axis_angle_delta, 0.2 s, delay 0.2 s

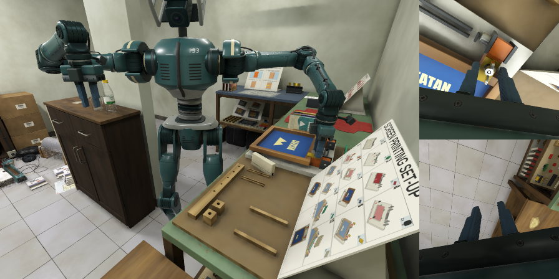R 367 -254 293, 1 0 -100, -1 100 0, 29. L 273 555 90, 0 0 -100, 98 -21 0, 33. Base. Camera 967 202 450, -90 -9 -42, -9 100 -1

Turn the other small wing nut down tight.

right position: 0.0 0.0 0.0
left position: 0.0 0.0 0.0; rotation: 0.00 0.00 1.00 56.5; gripper: 4.5
base: 0.0 0.0 0.0
